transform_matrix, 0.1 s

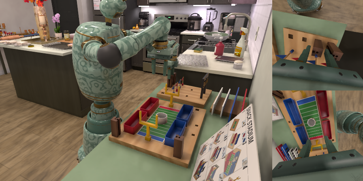R 432 -272 271, 0 0 -100, -96 26 0, 46. L 481 139 109, 0 0 -100, 32 95 0, 48. Base. Camera 502 -1142 566, -19 89 -41, 98 21 0
right matrix: -0.263 -0.965 0.004 0.432 -0.965 0.263 0.004 -0.272 -0.005 -0.003 -1.000 0.271; gripper: 0.046
left matrix: -0.946 0.324 -0.001 0.481 0.324 0.946 -0.004 0.139 0.000 -0.004 -1.000 0.109; gripper: 0.048
base: 0.000 0.000 0.000

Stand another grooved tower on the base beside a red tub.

left matrix: -0.946 0.324 0.007 0.480 0.324 0.946 -0.001 0.138 -0.007 0.002 -1.000 0.103; gripper: 0.008
